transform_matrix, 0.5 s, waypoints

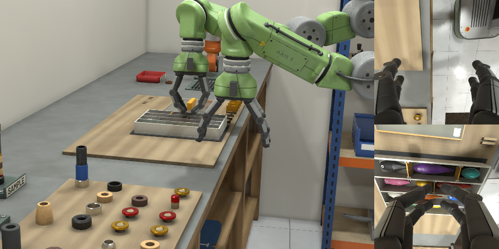R 573 -41 867, 1 16 -99, -100 0 -1, 14, tips 19 -15 146, 18 15 147, -18 14 146, -18 -15 146. L 448 216 870, 0 0 -100, -99 10 0, 126, tips 18 74 147, 18 -74 147, -18 -74 146, -18 74 147. Base. Camera 428 1561 1262, 9 -96 -26, -99 -10 3
right matrix: -0.001 -1.000 0.008 0.573 -0.988 0.003 0.157 -0.041 -0.157 -0.008 -0.988 0.867; gripper: 0.014; thumb: 0.019 -0.015 0.146; index: 0.018 0.015 0.147; middle: -0.018 0.014 0.146; ring: -0.018 -0.015 0.146
left matrix: -0.103 -0.995 -0.001 0.448 -0.995 0.103 -0.002 0.216 0.003 0.001 -1.000 0.870; gripper: 0.126; thumb: 0.018 0.074 0.147; index: 0.018 -0.074 0.147; middle: -0.018 -0.074 0.146; ring: -0.018 0.074 0.147
base: 0.000 0.000 0.000

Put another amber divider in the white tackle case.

right matrix: 0.713 -0.692 -0.118 0.504 -0.683 -0.722 0.110 -0.143 -0.161 0.002 -0.987 0.869; index: 0.018 0.014 0.147; ring: -0.018 -0.014 0.146
left matrix: -0.103 -0.995 -0.001 0.448 -0.995 0.103 -0.002 0.216 0.002 0.000 -1.000 0.870; thumb: 0.018 0.074 0.146; middle: -0.018 -0.074 0.147
